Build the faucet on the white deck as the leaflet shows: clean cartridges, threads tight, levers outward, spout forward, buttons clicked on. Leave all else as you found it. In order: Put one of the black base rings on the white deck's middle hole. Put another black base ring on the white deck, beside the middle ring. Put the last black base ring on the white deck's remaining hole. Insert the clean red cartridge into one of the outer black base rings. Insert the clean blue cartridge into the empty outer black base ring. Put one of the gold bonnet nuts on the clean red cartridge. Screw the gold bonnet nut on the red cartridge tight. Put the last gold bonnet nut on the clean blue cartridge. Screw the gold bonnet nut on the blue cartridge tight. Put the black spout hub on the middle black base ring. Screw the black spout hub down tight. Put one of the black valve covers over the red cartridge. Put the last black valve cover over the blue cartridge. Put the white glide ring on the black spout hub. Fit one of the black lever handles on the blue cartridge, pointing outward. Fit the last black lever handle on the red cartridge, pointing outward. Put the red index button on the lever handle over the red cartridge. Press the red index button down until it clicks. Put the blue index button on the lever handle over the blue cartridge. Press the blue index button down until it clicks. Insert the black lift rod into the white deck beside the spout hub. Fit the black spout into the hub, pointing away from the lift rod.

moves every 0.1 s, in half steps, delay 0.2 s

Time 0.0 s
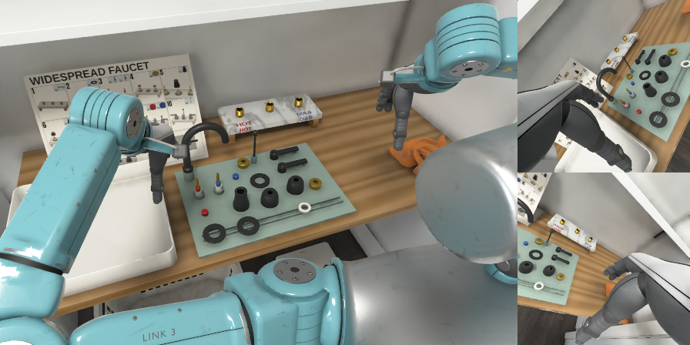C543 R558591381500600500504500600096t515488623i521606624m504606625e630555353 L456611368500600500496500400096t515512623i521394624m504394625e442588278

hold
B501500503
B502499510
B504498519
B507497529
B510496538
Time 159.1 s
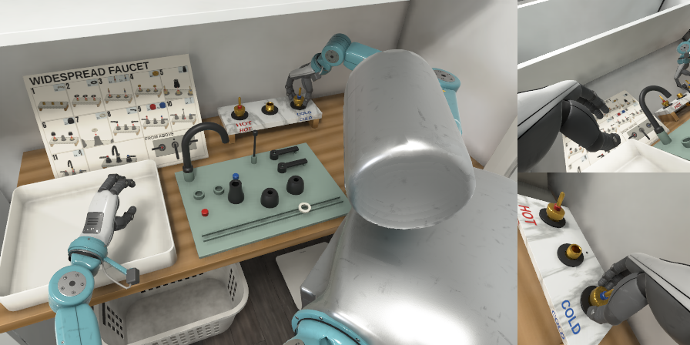C543 R533653502501600500423501564040t515519624i521574625m504575625e611613447 L431639377516551584508584447040t515481624i521425625m504426625e453652263

R503502500500400500500
R501502501501408501500
R501500501500420500500
R501498499501436499500
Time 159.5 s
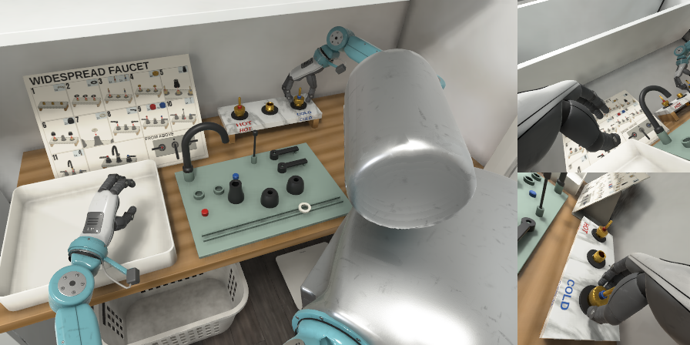C543 R534653502500600500400500500041t515519624i521574625m504575625e600614451 L431639378516552584508584447040t515481624i521425625m504426625e453652263

R500500497501464499500
hold
R501500501500498497500
R501500501
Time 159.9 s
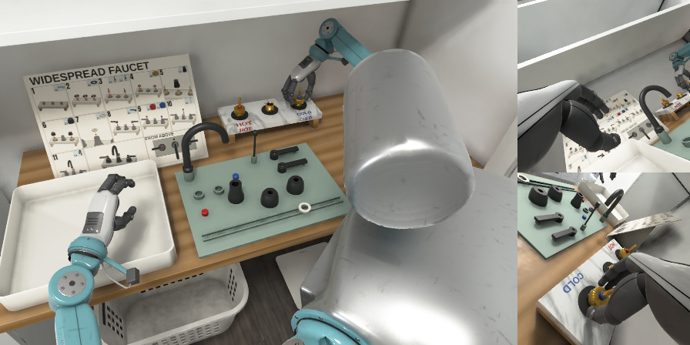C543 R533653502499600500410499456041t515519624i521574625m504575625e582613453 L431639378516552584508584447040t515481624i521425625m504426625e453652263

hold
Rt500505500i500496500m500497500
Ri500495500m500496500
Rt500505500i500495500m500496500
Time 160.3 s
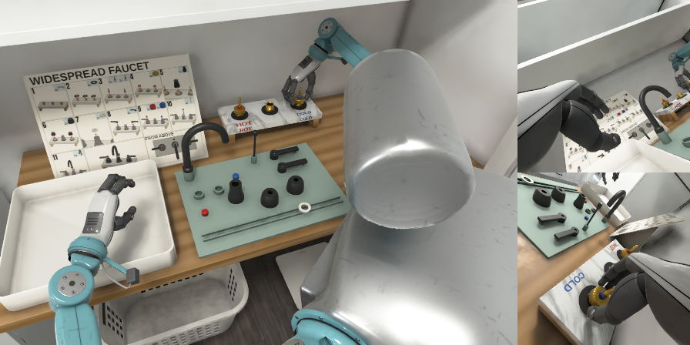C543 R534653502500600500411500455041t515519624i521574625m504575625e581612453 L431639378516551584508584447040t515481624i521425625m504426625e453652263

Rt500504500i500495500m500496500
Rt500499500i500497500m500496500
Ri500500499m500496501
Rt501503499i500497499m501500500
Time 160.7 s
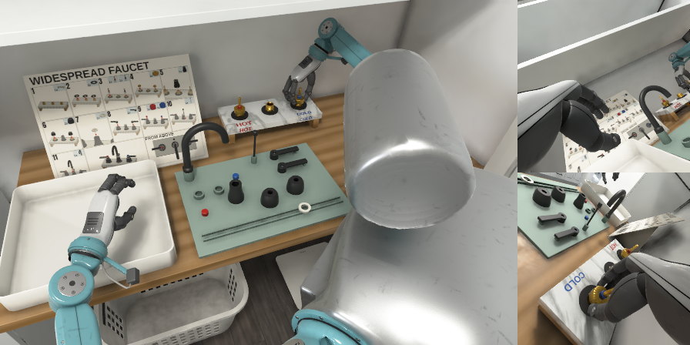C543 R534653502500600500410500455031t515523624i521569626m504570625e581612453 L431639378516551584508584447040t515481624i521425625m504426625e453652263

Rt501512498i500492498m501498499
Rt502518496i500488498m500496498
Rt501516496m500495498
R500500500500506500500t501516496i499488497
R499500501500526500500m500495498
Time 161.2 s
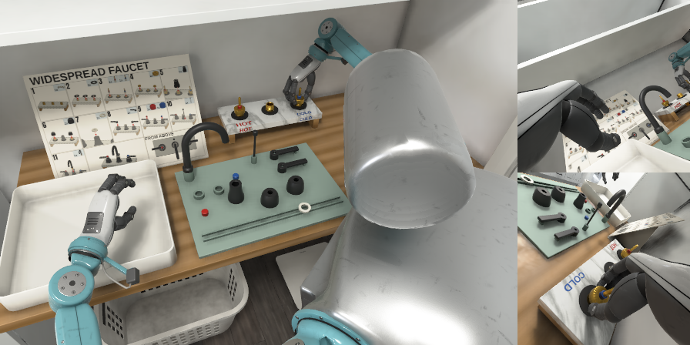C543 R534653502500600500410500455028t515525624i522567625m504568625e581612453 L431639378516551584508584447040t515481624i521425625m504426625e453652263

R499500501500550500500t502517496
R500500500500574500500i499488496e612504486
R499500499501592501500t502520494i499486495m500494498
R499500499501598501500t502522493i499485495
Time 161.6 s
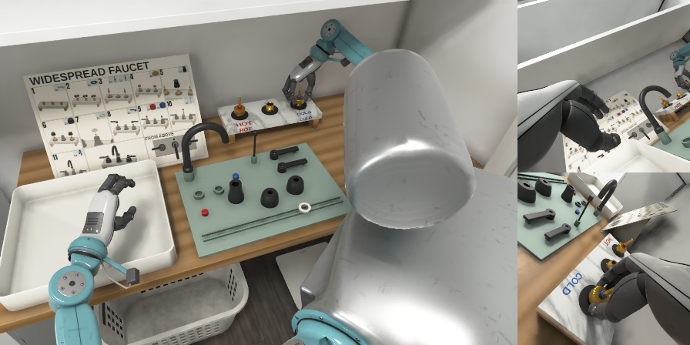C543 R534653502501600500404501472028t515525624i522567626m504568625e590615452 L431639377516551584508584447040t515481624i521425625m504426625e453652263

R497500500500598503500t502522494
R497500500500596503500
R497500500500596503500
R497500503500598500500
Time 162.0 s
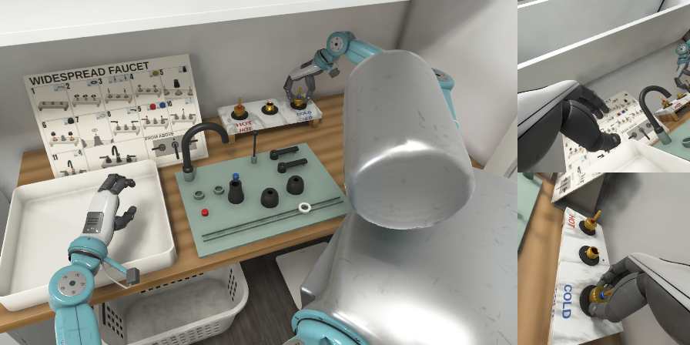C543 R533653502501600500408501539027t515525624i522567625m504568625e609612448 L431638377516551584508584447040t515481624i521425625m504426625e453652263

R497500503500606500500
R499500504501614501500
R499500504501616501500
R499500504500614500500e408514520
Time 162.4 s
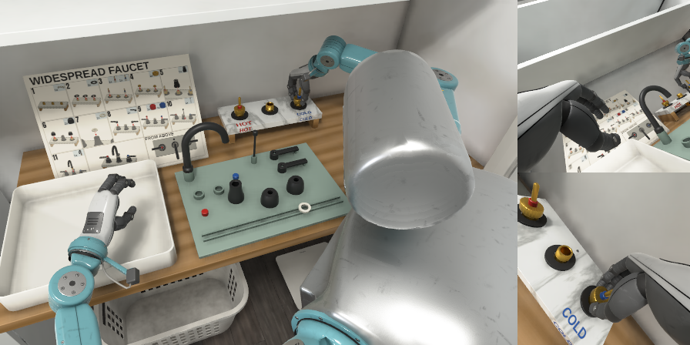C543 R533653502501600500447501585027t514526624i522567625m503569625e609613448 L431639378516551584508584447040t515481624i521425625m504426625e453652263

R500500503500606500500
R500500503501590499500
R500500500501554499500
Rt504521494m501493498
